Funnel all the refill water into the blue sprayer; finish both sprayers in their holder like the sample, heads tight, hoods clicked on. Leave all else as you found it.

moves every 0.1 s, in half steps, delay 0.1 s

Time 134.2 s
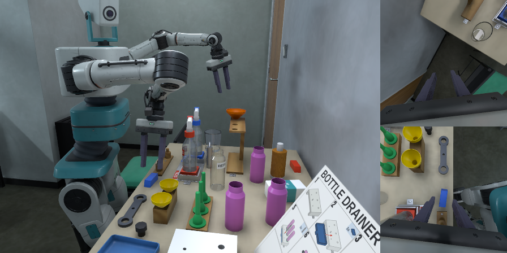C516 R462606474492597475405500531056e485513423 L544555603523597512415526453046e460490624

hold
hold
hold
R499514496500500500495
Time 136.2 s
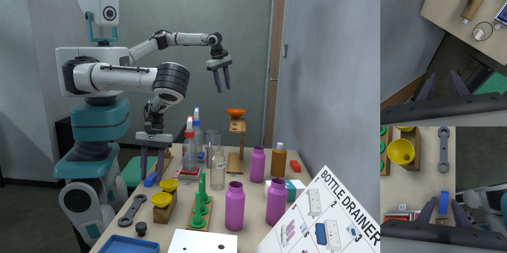C516 R461618471492597475405500531051e485521422 L544555603523597512415526453046e460490624

hold
hold
R500500500500500500468
hold
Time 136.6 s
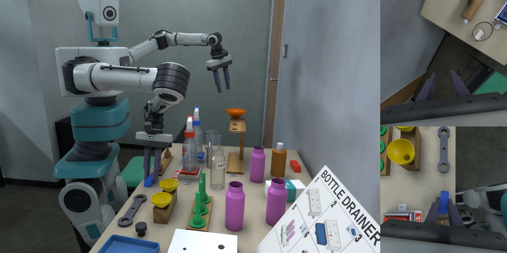C516 R461618471492597475405500531024e485521422 L544555603523597512415526453046e460490624

R500490500
R500472500
R500446502
R502418501e491442490
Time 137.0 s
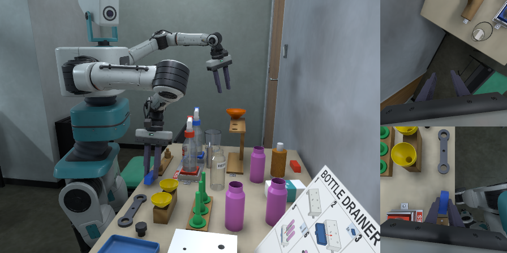C516 R461611471492597476405500531024e484517421 L544555603523597512415526453046e460490624

R506402507500498500500e488430495
R512398515500496500500
R521402526499494502500
R532406537499492502500
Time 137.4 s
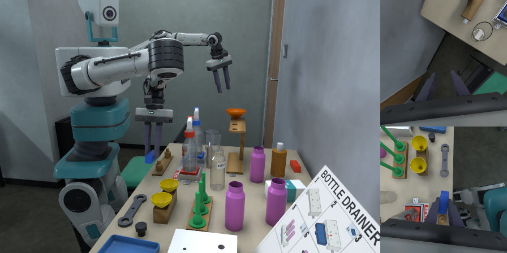C516 R464590475493597476404500528024e482503420 L544555603523597512415526453046e460490624

R541414547498492500500
R547422556500492500500
R551430563500490500500
R554436567500490500500
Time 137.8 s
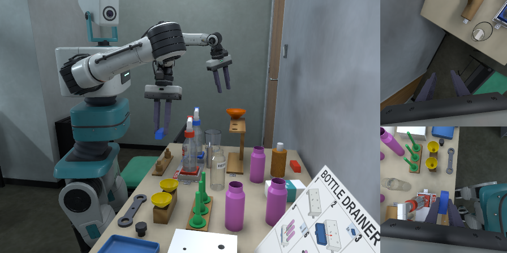C516 R475571488494597475402500521024e483495429 L544555602523597512415526453046e460490624

R557440568500492500500
R559442570500492500500e506474564
R559446570500490498500e503474567
R559446572501490498500e498474573
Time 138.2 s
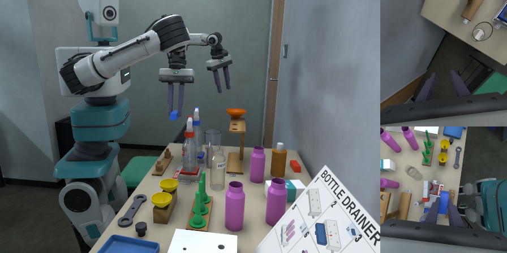C516 R486559501495596474401499516024e485489444 L544555603523597512415526453046e460490624

R560452573501492498500e491468577
R564456572501492498500e488474582
R561476569501492498500
R553506561500494498500
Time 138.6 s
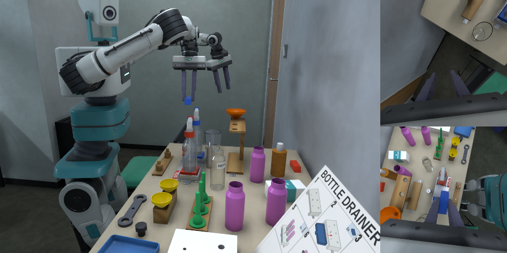C516 R499550517497597474400499509024e483485461 L544555603523597512416526453046e460490624

R538528544
R520538522
R507532504
R502516500
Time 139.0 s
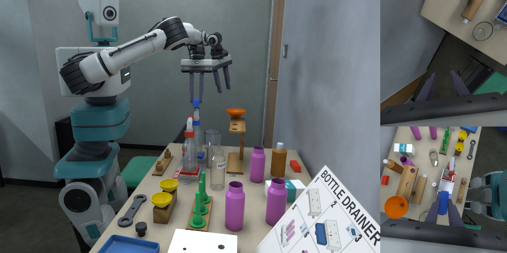C516 R504557523498596474400500508024e484490469 L544555603523597512415526453046e460490624

hold
hold
hold
hold
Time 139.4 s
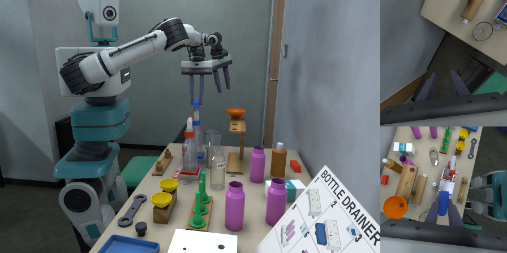C516 R504557523498597474400500508024e484490469 L544555603523597512415526453046e460490624

hold
hold
hold
hold
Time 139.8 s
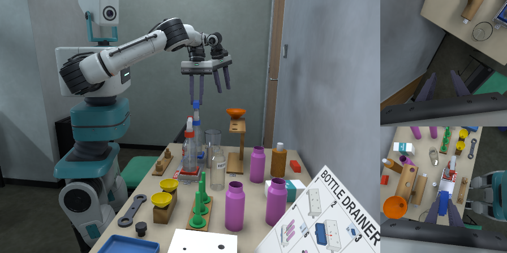C516 R504557523498597474400500508024e484490469 L544555603523597512415526453046e460490624

hold
hold
hold
hold
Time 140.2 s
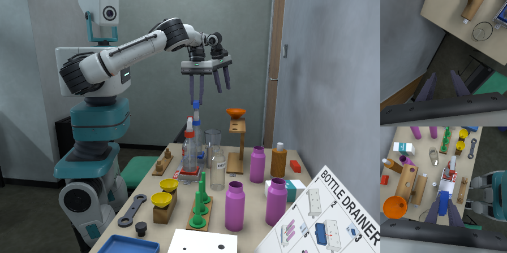C516 R504557523498597474400500508024e484490469 L544555603523597512415526453046e460490624

R500512500
R500524502498500500500
R500536502
R499540502
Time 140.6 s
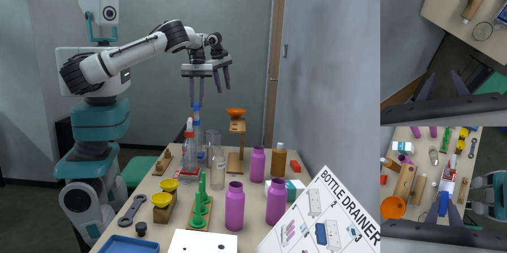C516 R505562523498596473400500508024e485492469 L544555603523597512415526453046e460490624

R498536499
R500526500
R501522498
R501530498
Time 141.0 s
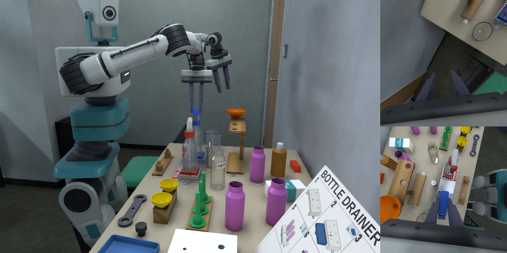C516 R504566523498596473400500508024e486494469 L544555602523597512416526453046e460490624

R501536498
R501542498
hold
hold
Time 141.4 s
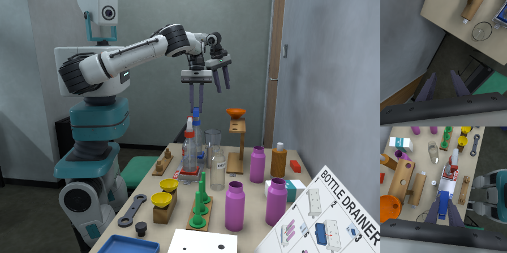C516 R504566524498596474400500508024e486495470 L544555602523597512416526453046e460490624

R501532498
R501524498
R501512498
R501500498
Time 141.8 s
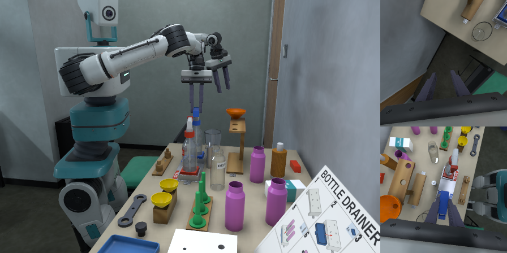C516 R504566524498596474400500508024e486495469 L544555603523597512416526453046e460491624

R500492498
R500484498
R500484498
hold
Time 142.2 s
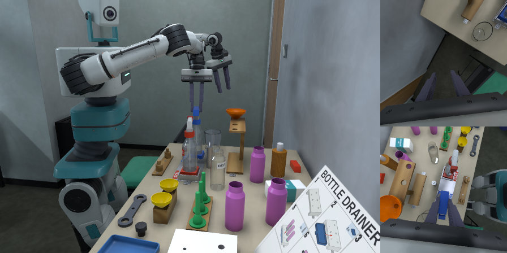C516 R504564523498596474400500508024e485494469 L544555603523597512415526453046e460490624

hold
hold
hold
hold
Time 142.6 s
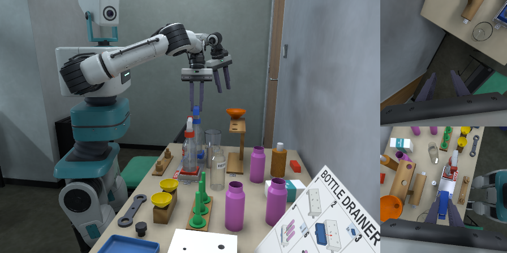C516 R504564523498596474400500508024e485494469 L544555603523597512415526453046e460490624

hold
hold
hold
hold
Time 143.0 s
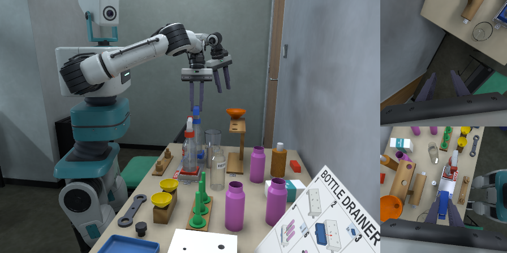C516 R504564523498596474400500508024e485494469 L544555603523597512415526453046e460490624

hold
hold
hold
hold
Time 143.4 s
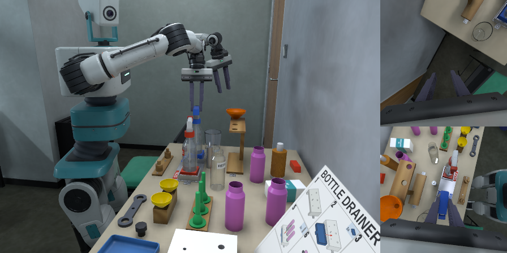C516 R504564523498597474400500508024e485494469 L544555603523597512415526453046e460490624

hold
R500500498
R500506498
R500510498
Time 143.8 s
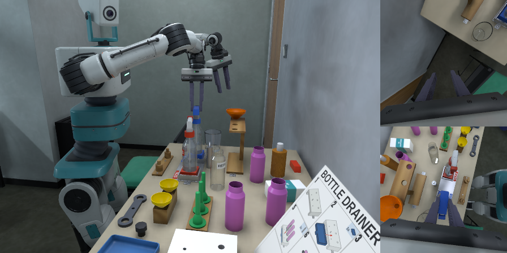C516 R504565523498597474400500508024e485494469 L544555603523597512415526453046e460490624

R500512498
hold
hold
hold
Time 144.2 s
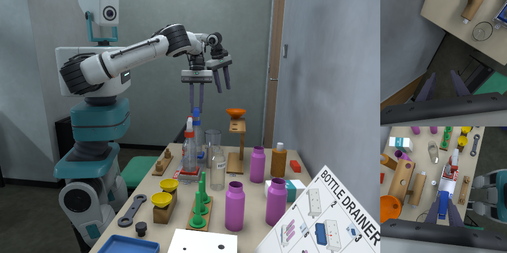C516 R504566523498597474400500508024e486494469 L544555603523597512415526453046e460490624

R500500498498502500520
hold
hold
hold
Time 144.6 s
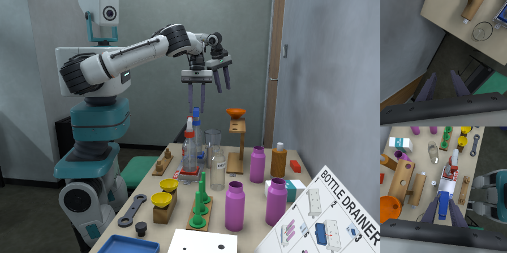C516 R504566523498596474400500508044e486494469 L544555603523597512415526453046e460490624

R499500502
R499488504
R500472508
R501450510
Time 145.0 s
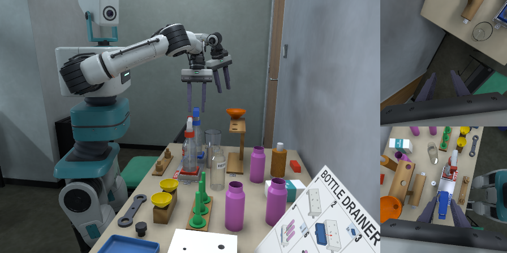C516 R504562524497596473400500508044e485493470 L544555603523597512415526453046e460490624

R498436509
R487438483e485458483
R475452451e483442449
R467468426e487450423
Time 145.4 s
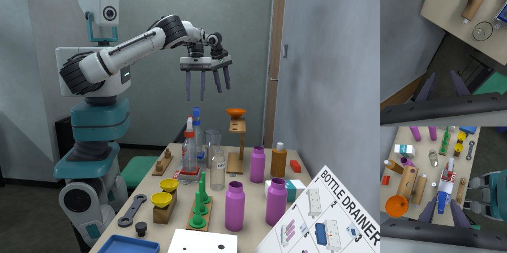C516 R502551520498596473400500508044e482484466 L544555603523597512415526453046e460490624

R460482415e491468409
R459490413e491480407
R459492413e487486408
R459492413e482490412
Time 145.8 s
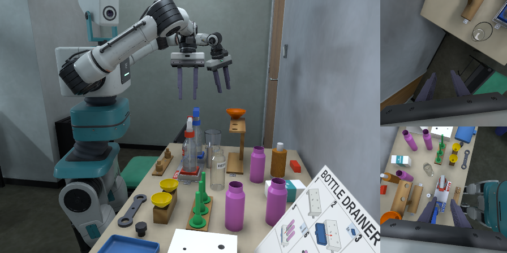C516 R493548501498596474400501508044e479479446 L544555603523597512415526453046e460490624

R463492419
R472494437
R481496459
R491498480
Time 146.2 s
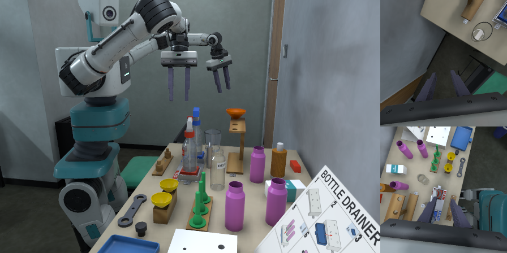C516 R487546488498596474400500508044e475478431 L544555602523597512415526453046e460490624

hold
hold
hold
hold
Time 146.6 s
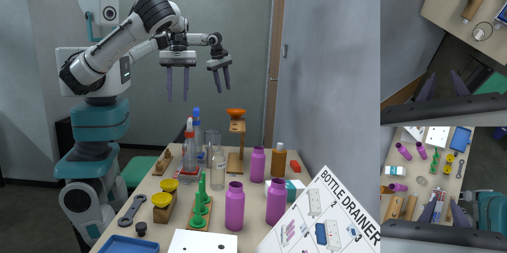C516 R486546487498596473400500508044e475478431 L544555603523597512415526453046e460490624

B501500496
B503500485
B506500471
L503500497 B508500458
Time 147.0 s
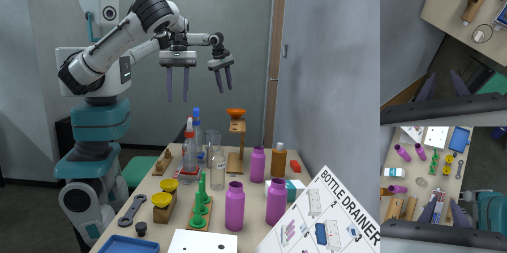C516 R486546483497596473401500513044e473478428 L549555596523597511414526457046e466490621

R501500498 B511499448
L501500498 B513499439
R500500498 B515499432
B515499427
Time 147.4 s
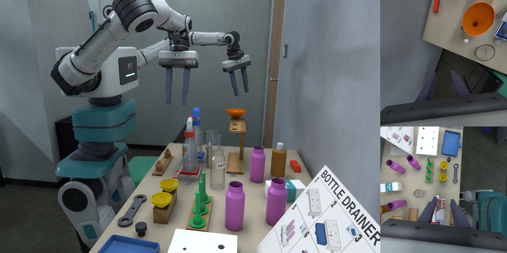C516 R485546467492596474405500530044e461478415 L568555567525597507407526473046e490490606

R500500498 L500500498 B515499426
B515499427
B515499430
B513499436
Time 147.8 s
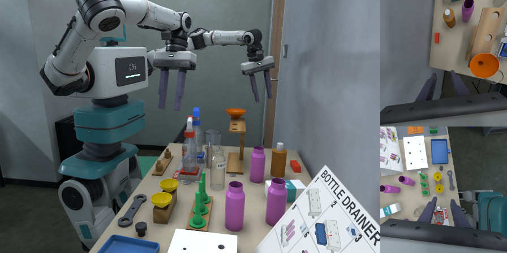C516 R479546449486596477414500551044e445478403 L582555528525597502403526494046e515490583

B511499445
R499500502 B509500456
B507500468
L501500504 B504500481
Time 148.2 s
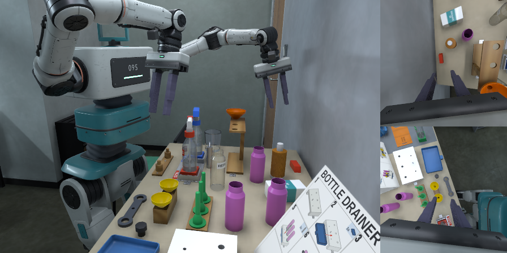C516 R473546438483596479422500563044e433478398 L586555500525597498404526509046e528490566

R500500502
R500500502 L499500504
hold
hold
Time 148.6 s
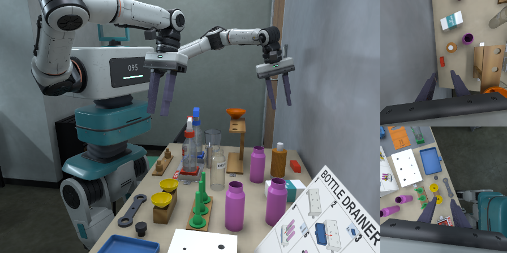C516 R473546438483596479422500563044e432478398 L586555501526597498404526509046e529490565

hold
hold
hold
hold
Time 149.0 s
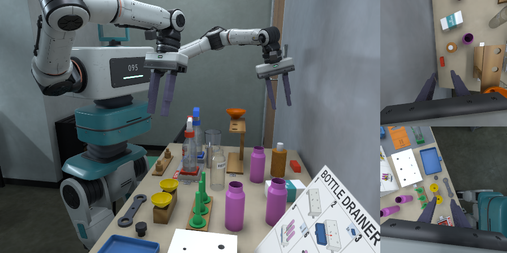C516 R473546438483596479422500563044e432478398 L586555500526597497404526509046e529490565

hold
hold
hold
hold
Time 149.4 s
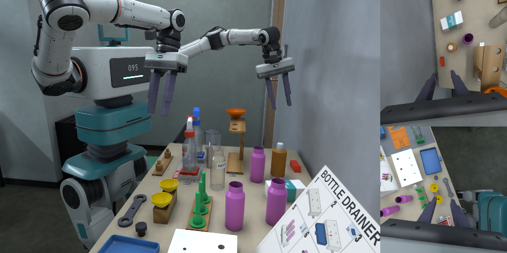C516 R473546438483596479423500563044e432478398 L586555500526597497404526509046e529490565

hold
hold
hold
hold
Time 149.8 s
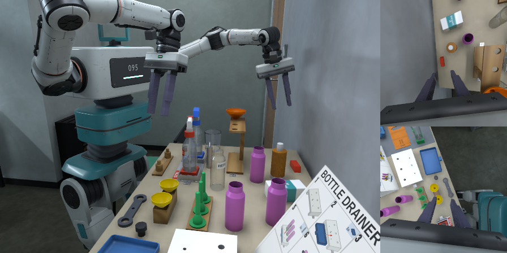C516 R473546438483596479423500563044e432478398 L586555500526597497404526509046e529490565

hold
hold
hold
hold
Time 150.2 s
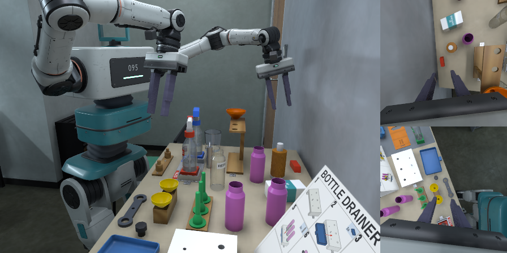C516 R473546438483596479423500563044e432478398 L586555500526597497404526509046e529490565

hold
hold
hold
hold
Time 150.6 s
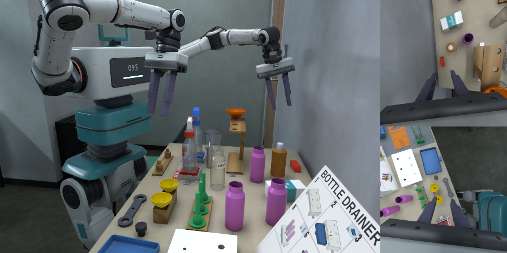C516 R473546438483596479423500563044e432478398 L586555500526597497404526509046e529490565

hold
hold
hold
hold
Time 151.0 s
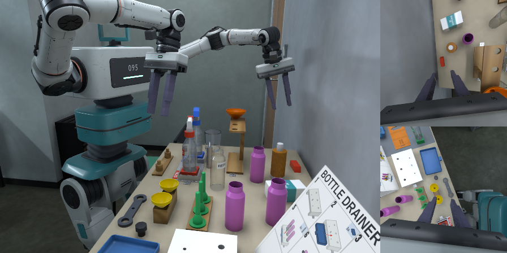C516 R473546438483596479423500563044e432478398 L586555500526597497404526509046e529490565

hold
hold
hold
hold
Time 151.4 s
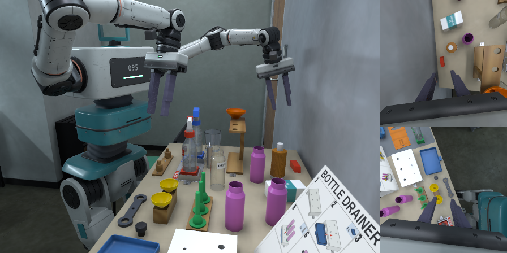C516 R473546438483596479423500563044e432478398 L586555500526597497404526509046e529490565

hold
hold
hold
hold
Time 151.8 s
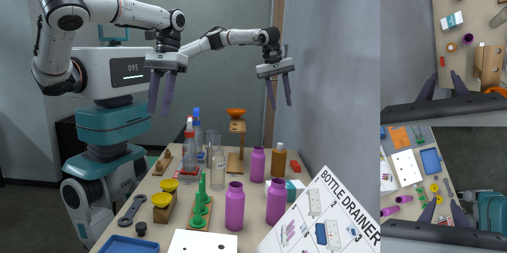C516 R473546438483596479423500563044e432478398 L586555500526597497404526509046e529490565

hold
hold
hold
hold
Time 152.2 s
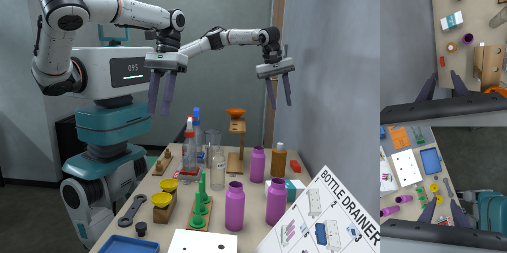C516 R473546438483596479423500563044e432478398 L586555500526597497404526509046e529490565

hold
hold
hold
hold
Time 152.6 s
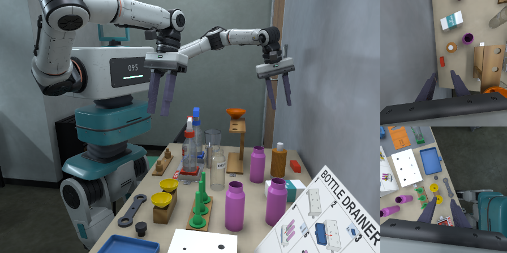C516 R473546438483596479423500563044e432478398 L586555500526597497404526509046e529490565

hold
hold
hold
hold
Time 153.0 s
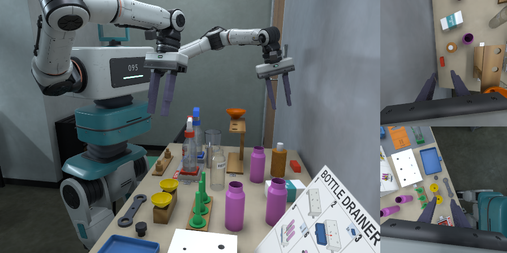C516 R473546438483596479423500563044e432478398 L586555500526597497404526509046e529490565

hold
hold
L504514499
L510534499
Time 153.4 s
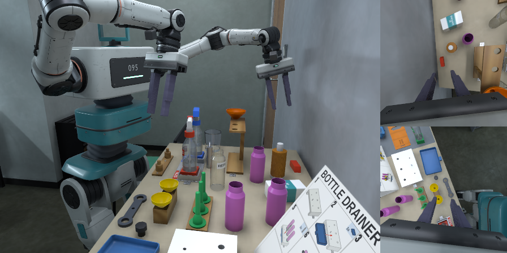C516 R473546438483596479423500563044e432478398 L587556500526597497404526509046e529491565

L520562499
L528582497
L530594496
L532596496
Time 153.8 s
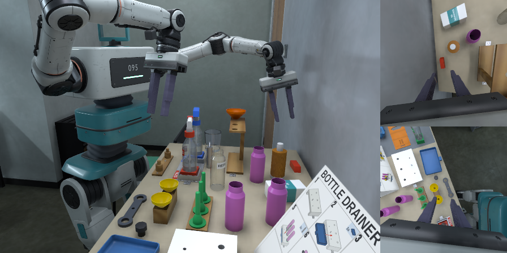C516 R473546438483596479423500563044e432478398 L592573500525597498404525509046e532498562

L532596494
L532596494
L530594496500502498500
L528588497e508544467
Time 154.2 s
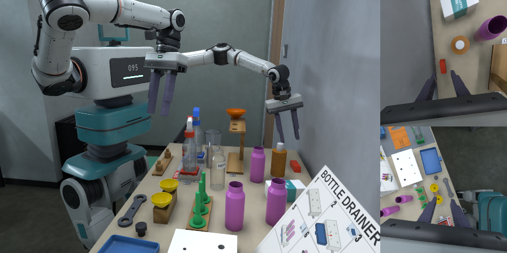C516 R473546438483596479422500563044e432478398 L599594499525597498404525509046e535510556

L522566497
L514542498
L506518499
L502504500
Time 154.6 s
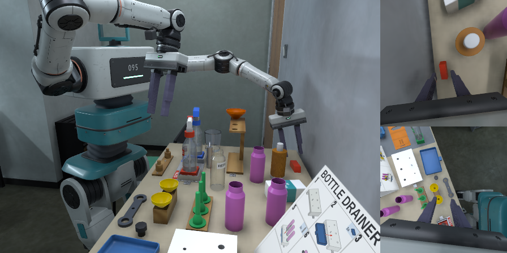C516 R473546438483596479423500563044e432478398 L602605498526597498404526510046e536515552

hold
hold
hold
hold
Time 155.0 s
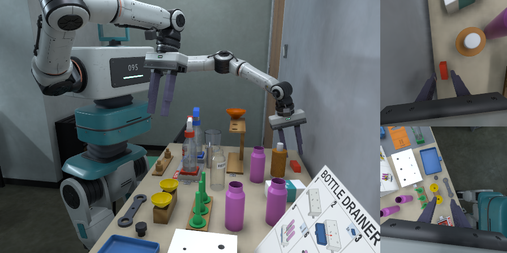C516 R473546438483596479423500563044e432478398 L602605498526597497404526510046e536515552

hold
hold
L502502500
L506514500
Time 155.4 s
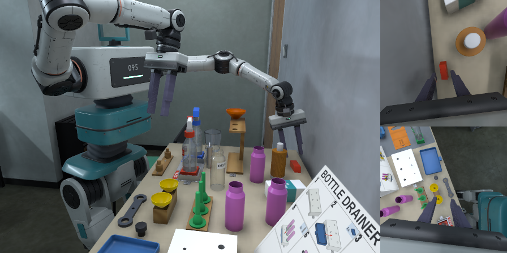C516 R473546438483596479423500563044e432478398 L602605498526597497404526510046e536516552

L508530500
L510544499
L514550498500498500500
L512542499
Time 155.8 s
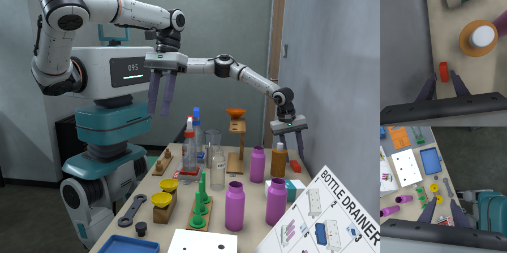C516 R473546438483596479423500563044e432478398 L605613498526597498404526509046e535522547

L508526498
L504510499
hold
L500500500
